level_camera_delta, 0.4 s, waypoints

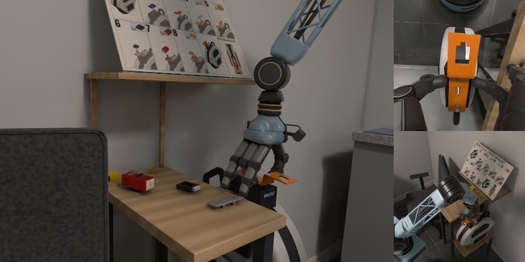R 182 243 767, -2 100 1, -78 -1 -63, 48, tips 0 -37 159, 30 107 170, 0 35 161, -30 108 170. Base. Camera 1059, 1 15 99, 100 -3 0

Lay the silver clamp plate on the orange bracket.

R500475500500500500496t500502499i500518488m500497499r500516488 B500500500
